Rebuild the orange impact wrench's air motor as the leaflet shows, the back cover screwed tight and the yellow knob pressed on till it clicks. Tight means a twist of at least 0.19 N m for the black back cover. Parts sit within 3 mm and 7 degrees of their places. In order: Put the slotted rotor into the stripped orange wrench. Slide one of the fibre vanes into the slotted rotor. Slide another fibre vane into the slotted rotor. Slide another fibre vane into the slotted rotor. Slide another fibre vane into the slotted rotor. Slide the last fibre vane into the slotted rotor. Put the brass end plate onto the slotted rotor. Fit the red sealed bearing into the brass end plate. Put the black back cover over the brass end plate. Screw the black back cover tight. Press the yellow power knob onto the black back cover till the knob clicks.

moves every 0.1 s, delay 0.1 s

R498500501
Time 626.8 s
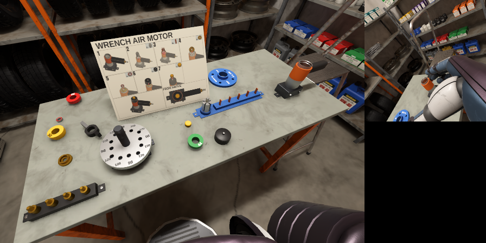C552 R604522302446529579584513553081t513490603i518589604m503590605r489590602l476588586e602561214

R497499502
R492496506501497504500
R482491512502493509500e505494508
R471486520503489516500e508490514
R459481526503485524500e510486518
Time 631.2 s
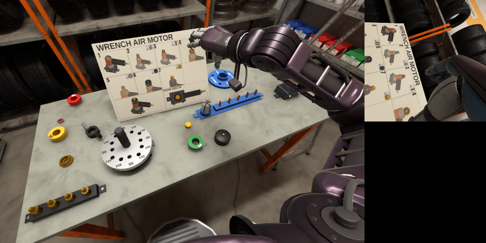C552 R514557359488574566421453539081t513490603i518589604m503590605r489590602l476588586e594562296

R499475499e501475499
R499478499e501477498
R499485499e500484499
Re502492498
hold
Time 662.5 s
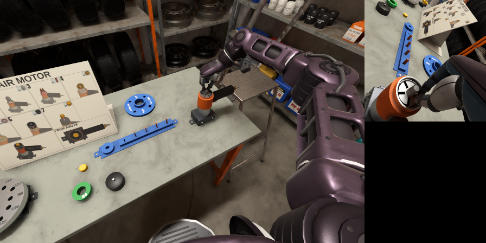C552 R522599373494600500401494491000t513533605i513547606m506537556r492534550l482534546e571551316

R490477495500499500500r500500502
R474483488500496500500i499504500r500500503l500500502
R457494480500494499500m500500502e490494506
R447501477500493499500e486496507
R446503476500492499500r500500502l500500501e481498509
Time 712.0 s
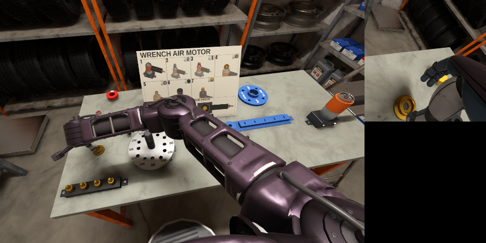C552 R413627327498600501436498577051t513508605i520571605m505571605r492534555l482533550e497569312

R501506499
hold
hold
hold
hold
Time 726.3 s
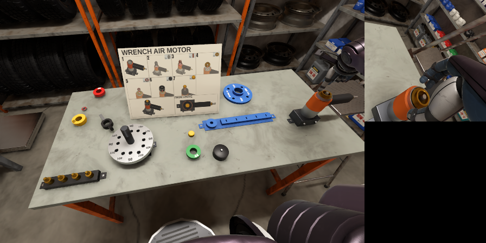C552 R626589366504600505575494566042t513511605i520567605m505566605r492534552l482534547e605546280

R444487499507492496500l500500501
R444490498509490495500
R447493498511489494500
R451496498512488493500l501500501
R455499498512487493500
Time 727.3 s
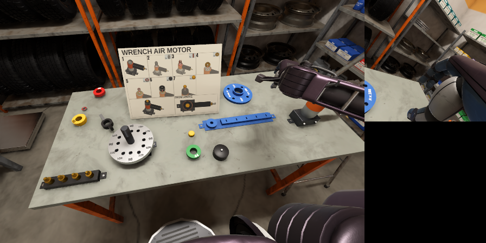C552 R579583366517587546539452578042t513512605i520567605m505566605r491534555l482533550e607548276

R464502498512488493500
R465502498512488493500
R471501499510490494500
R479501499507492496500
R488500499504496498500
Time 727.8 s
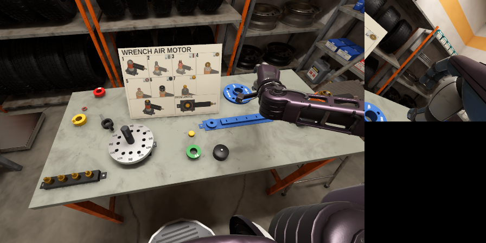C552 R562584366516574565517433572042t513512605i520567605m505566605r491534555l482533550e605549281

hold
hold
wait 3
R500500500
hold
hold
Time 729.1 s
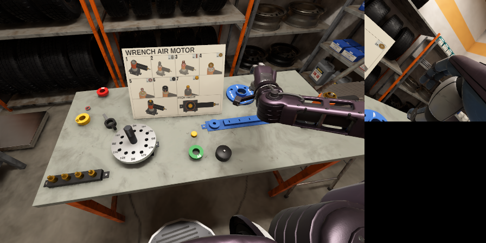C552 R560584366514573567515431571042t513512605i520567605m505566605r491534555l482533550e604550281

B522531554
B526537563
B529541570
B530544574
B529543572
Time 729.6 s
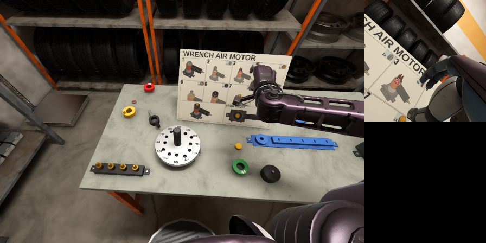C552 R560584366515573567515431571042t513512605i520567605m505566605r491534555l482533550e608549278

B527540568
B525536562
B522531554
B518524543
B511516528
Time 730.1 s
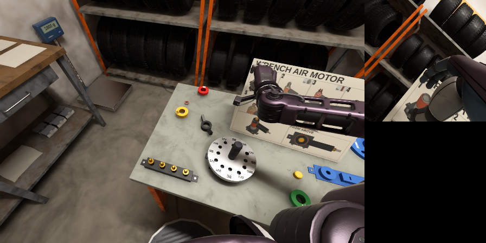C552 R561584366515573567515431571042t513512605i520567605m505566605r491534555l482533550e608549279

B505508513
hold
hold
hold
hold
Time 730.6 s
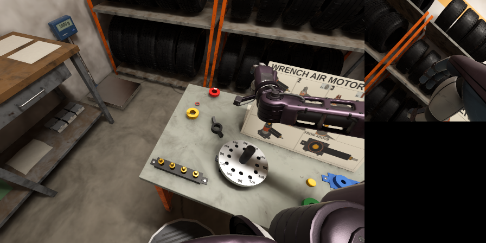C552 R561584366515573567515431571042t513512605i520567605m505566605r491534555l482533550e604550282

hold
hold
hold
R489501506497496499500
R478503513493493499500
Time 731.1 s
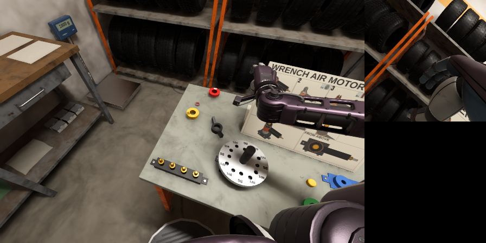C552 R561584366515573567514432571042t513512605i520567605m505566605r491534555l482533550e604549282

R468505518489490498500
R464508521487488497500
R464510521487486497500
R466513520487486498500
R468517519487487498500
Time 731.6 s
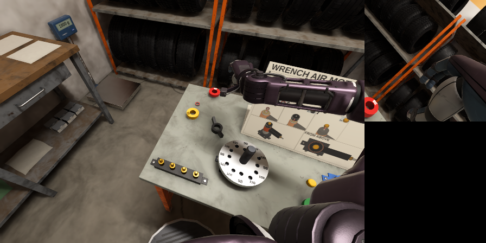C552 R544589376506585553496447585042t513512605i520567605m505566605r491534555l482533550e598547293

R470520518486487498500e478492524
R472525516486486498500e475492525
R474527515487486497500
R476532514487487497500
R478535513487487498500
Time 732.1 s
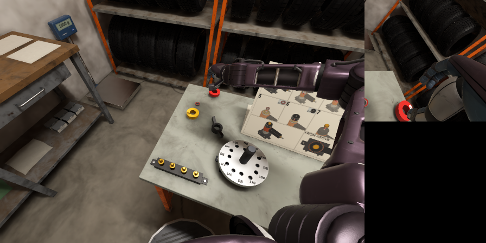C552 R530602384499595531473470591042t513512605i520567605m505566605r491534555l482533550e586544306

R479537512486487498500
R480537512487487497500e464508522
R481537512487487497500e463518520
R481537511488488498500e466533515
R486532508492491499500e474532508
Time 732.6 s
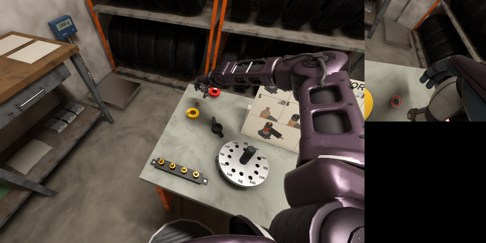C552 R520622391499600507451494587042t513512605i520567605m505566605r491534555l482533550e568547318

R492527503495495500500
R497516500
R499505499500499500500
hold
R499499498
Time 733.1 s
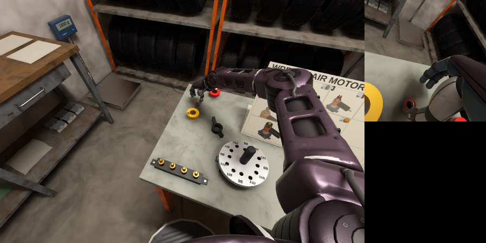C552 R517631392499600500445500584042t513512605i520567605m505566605r491534555l482533550e559558321

hold
hold
R502507498t499505500i500495500m500495500
R504515497
R504519497t500505500i500495500m500495500
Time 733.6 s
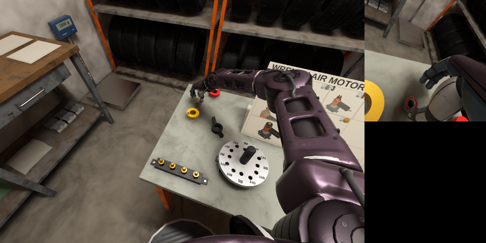C552 R517633392499600500445500584038t513514605i520564605m505564605r491534555l482533550e559559321

R501517498t500505500i500495500m500496500
R499510499t500505500i500495500m500496500
R499503499t500504500i500495500m500496500
Rt500505500i499495500m500496500
Rt500506500i500495500m500496500
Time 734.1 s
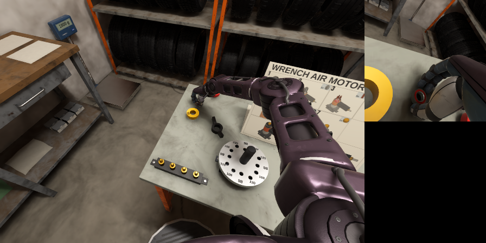C552 R518639392499600500445500584025t512520605i520557605m505557605r491534555l482533550e558564320

Rt500506500i500494500m500496500
Rt500506500i500494500m500495501
R499501499t500501499i499500499m500495500
Rt500507498i499497499m500499499l500500499
Rt501512497i499495498m500498498r500500498l501500498
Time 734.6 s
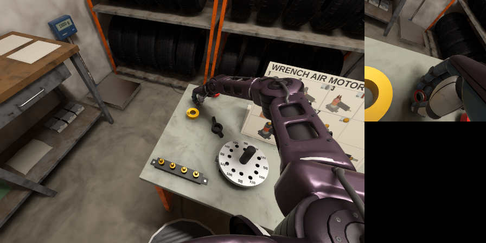C552 R518639392499600500445500584019t512521605i520553606m505552606r491534555l482533550e558564320

Rt501514497
Rt501512497m500497498r500500498l501500498
Rm500496498r500500498l501500498
Ri499494498r500500498
Rr500500498l500500498
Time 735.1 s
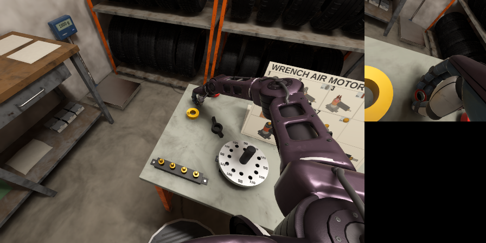C552 R518639392499600500445500584017t512523605i520553605m505553605r492534552l483533547e558564320

hold
R499494499r500500498l500500498
R499482499
R499468495r500500498l500501498
R498458487e519464499
R497453481500499500500e521459496
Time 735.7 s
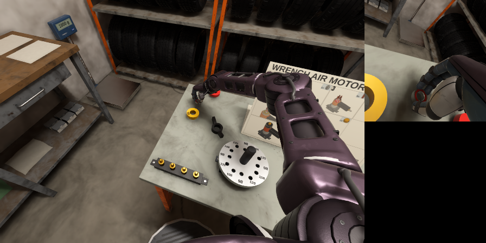C552 R518633391499600500445499584017t512523605i520553605m505553605r492534550l482533545e561559320

R496450478r500501499l500501499
R496451475500498500500
R495453472
R495456467499498500500
R493460462t502511498r500501499l500501499
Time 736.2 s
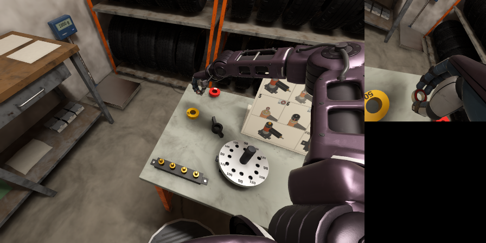C552 R516608380499600501443499582017t512523605i520553605m505553605r492535548l482534543e572540315

R493467457499498499500
R492473454e520486483
R492481457e515488486
R493488465499499500500
R496494476
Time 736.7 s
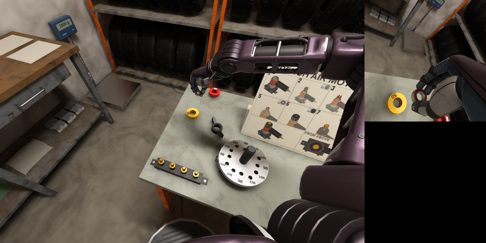C552 R513593360500600501442499581017t512523605i520553605m505553605r492535547l482535542e582532307

R498497489
hold
R498500499
hold
hold
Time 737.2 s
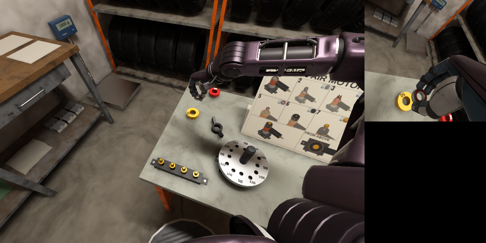C552 R512591354500600500441500581017t512523605i520553605m505553605r492535547l482535542e584532305

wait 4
R499500498
hold
hold
hold
B499498499
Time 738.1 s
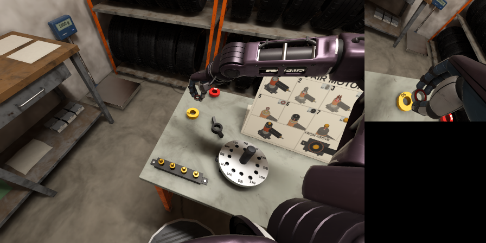C552 R512591354500600500441500581017t512523605i520553605m505553605r492535547l482535542e584532305

B495492497
B490484494
B484475491
B479467488
B475460486
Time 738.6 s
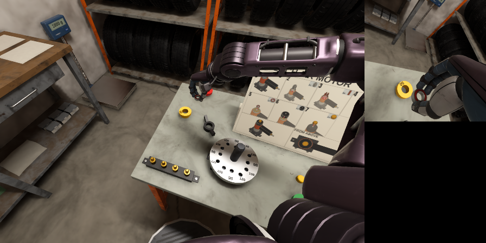C552 R512592353500600500441500581017t512523605i520553605m505553605r492535547l482535542e583532306

Rt503511497r499501500 B471454483
B467449481
B465446480
B464444480
R498499499 B463443479
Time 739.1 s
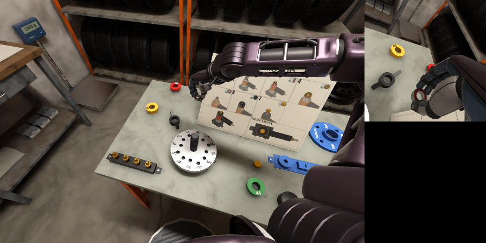C552 R512591354500600500441500581017t514524605i521553605m505553605r491536547l481535542e580532307

B463442479
B465445479
Rt500511497 B467448481
B469451482
B472457484
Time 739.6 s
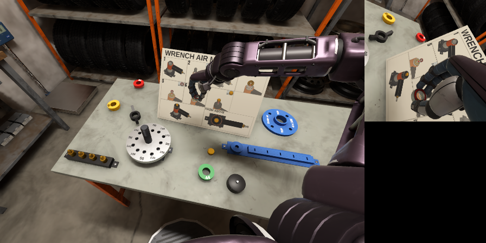C552 R511591354500600500441500581017t513524605i521553605m505553605r491536547l481535542e580532307

B477464486
B482471489
B487479492
B492488496
B496495498
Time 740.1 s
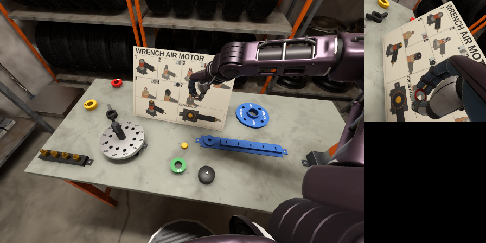C552 R511591354499600500441500581017t513524605i521553605m505553605r491536547l481535542e582532306

B497494498
B495487496
B492478493
B488469490
B485462488
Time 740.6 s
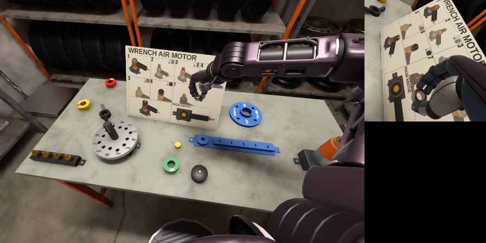C552 R513591354500600500441500581017t513524605i521553605m505553605r491536547l481535542e584532306

B483456486
B480451483
B478447482
B477442481
B476440481
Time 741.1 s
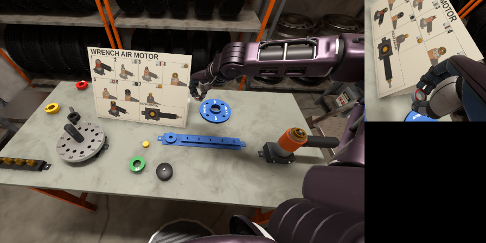C552 R512591354500600500441500581017t513524605i521553605m505553605r491536547l481535542e581532306

B476441480
B476442480
B477443481
B478446483
B480451484
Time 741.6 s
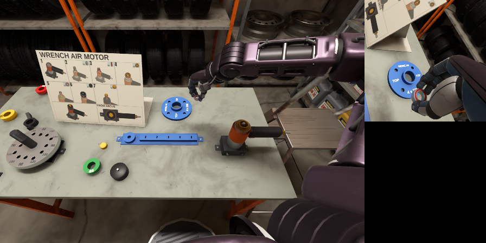C552 R512591354500600500441500581017t513524605i521553605m505553605r491536547l481535542e580532306

B482455485
B485462487
B488468489
B491477492
B494485495
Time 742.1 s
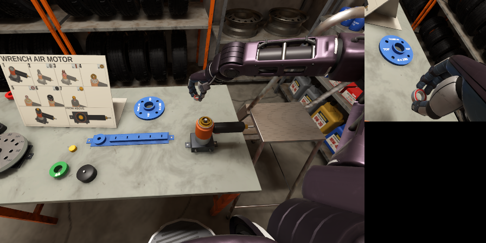C552 R511591354500600500441500581017t513524605i521553605m505553605r491536547l481535542e581532306

B497493498
hold
hold
hold
hold
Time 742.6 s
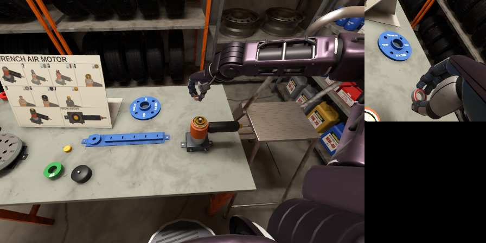C552 R512591354500600500441500581017t513524605i521553605m505553605r491536547l481535542e584532306

hold
hold
hold
R500495486500497500500
R501492472500494500500
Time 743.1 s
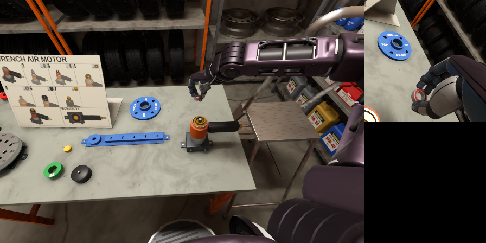C552 R512591353500600500441500581017t513524605i521553605m505553605r491536547l481535542e584532305

R503495459500491500500
R503502455500490500500
R502510465500492500500
R500515479500495500500
R499512491
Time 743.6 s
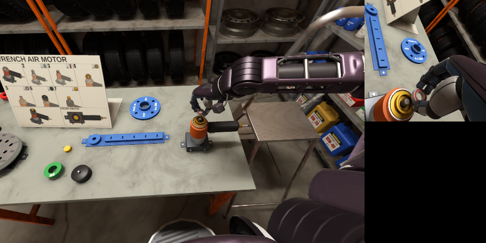C552 R513592336499600501430499571017t513524605i521553605m505553605r491536547l481535542e592535299

R499506497499499500500
R499501499
hold
hold
R499500500499500500500
R499502500498500501500
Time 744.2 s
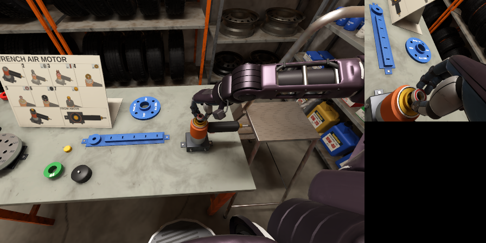C552 R513594334499600500429500570017t513524605i521553605m505553605r491536547l481535542e593536298

R500504500498501501500
R500505499
R499505499499500500500
R499505499
R499504499
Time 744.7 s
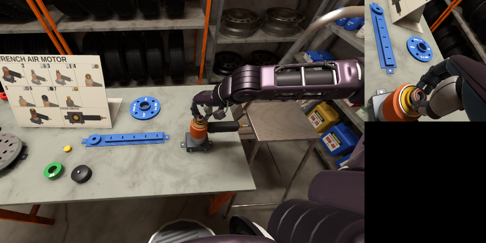C552 R513597334498600497430501571017t513524605i521553605m505553605r491536547l481535542e593537298

R499502499
hold
hold
Rt501505499i499497500m500498500
Rt501500500i500500501m500499500
Rt500498500i500502500m500502500
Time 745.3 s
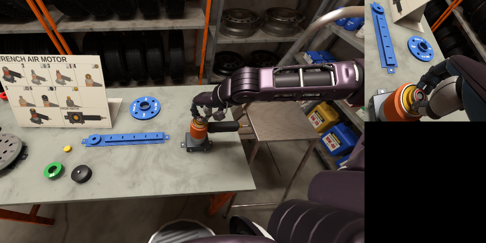C552 R513597334498600497429501571018t513523605i520553606m505554605r491536547l481535542e593538299

Rt500496500i500504499m500504500
Rt500494500i500507499m500508500r500500501l500500501
Rm500508500r500498505l501498504
Rt500498499m500508500r500499503l500499503
R499500500i499501500m500501500r500498505l500499503
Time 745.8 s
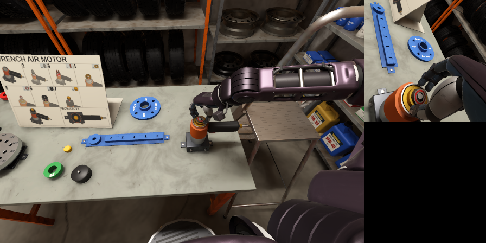C552 R513598334498600497429501571032t513517605i521561605m505562605r491535550l482534545e593538298

Rm500498500r500499504
R499499499t500501500
R499497499l500500501
R499494499r500500501l500500501
R499492499
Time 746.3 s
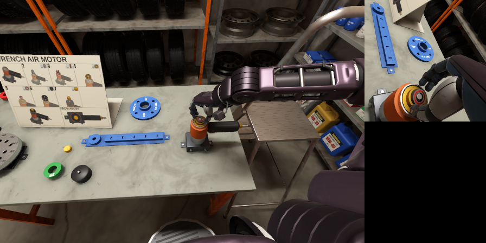C552 R513597334498600497429501571030t513518604i520561605m505561605r491534554l481534547e593537298

R499492499l501500501
R499494500l501500501
R499497500
Rl500500501
hold
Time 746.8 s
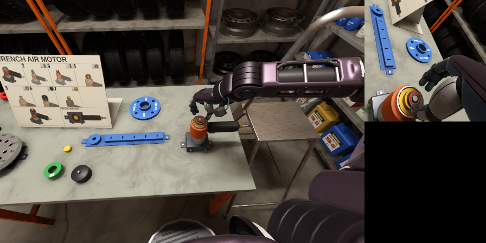C552 R513594334498600497429501571030t513518604i520561605m505561605r491534555l482534549e593537298

hold
Rt500511500i500489500m500489500l501499501
Rt500504500i500498500m500499500
Rt500503500i500497500m500497500
Rt500504500i500494500m500495500
Rt500504500i500495500m500496500
Rt500505500i500495500m500495500
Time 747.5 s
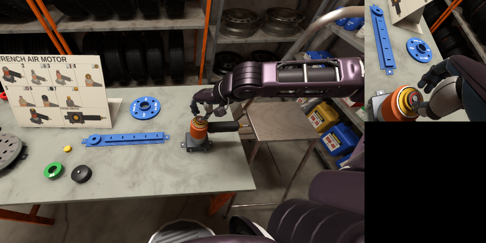C552 R513594334498600497429501571018t513524605i520555606m505555605r491534555l482533550e593537298

Rt500503499i500498499m500499499
Rt500507498i500495499m500496499r500500498l500500499
Rt500502500i500498500m500499500r501500500l500500501
Rt500505499i500497500m500498500r500500499l500500499
R499500499t500496501i500501500m500501501r500500501l500500501
R499501499t500497501i500502500m500500501
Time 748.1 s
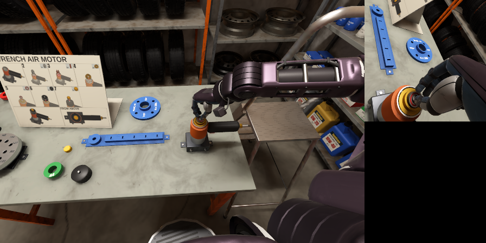C552 R513594334498600497429501571003t513533604i520547605m505549605r492534554l482533549e593537298

hold
R499501499
R499502499
R498503499
R499504499
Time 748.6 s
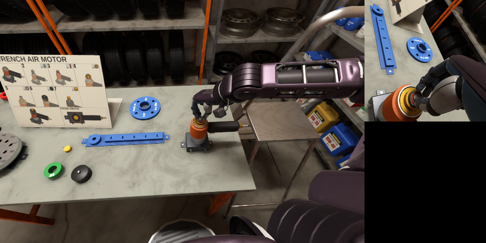C552 R513595334498600497429501571008t513529605i520550605m505550606r492534555l482533550e593537298

R499504500
R499505500
R499505499
R499504499
hold
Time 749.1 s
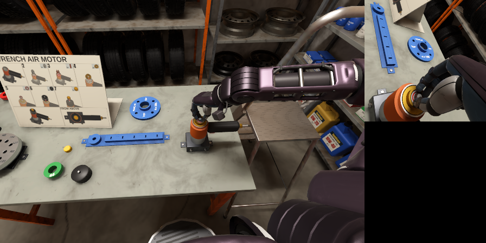C552 R513598334498600497429501571008t513529605i520550605m505549605r492534555l482533550e593538299

hold
R496489499500499500500t500487499i500511500m500514499
R490479497500498500500t500472499i500520501m500525499
R473483491501493500500t500466499i500529501m500528500
R457495486501489500500t500477500i500524500m500523500
R447502484500486500500
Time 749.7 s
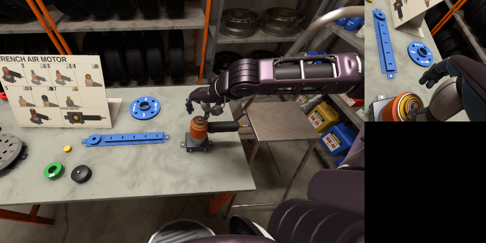C552 R508592333498600497426501568053t513505605i520569607m505572605r492534555l482533550e590535301

R445503484500486500500
R446503483501486500500
R447502483501486500500e452494525
R447503483501486501500e450495521
R447505483500486501500e450499518
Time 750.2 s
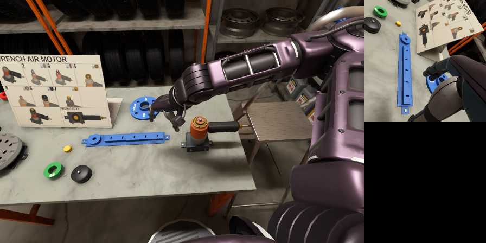C552 R482593325500600498412501548077t513495605i520583606m505584605r492534555l482533550e567531316

R447508483500486501500e450503515
R448510483501486500500e447504511
R449513484501485500500e449508508
R450515484501485501500e451512505
R451519484501486501500e452515502
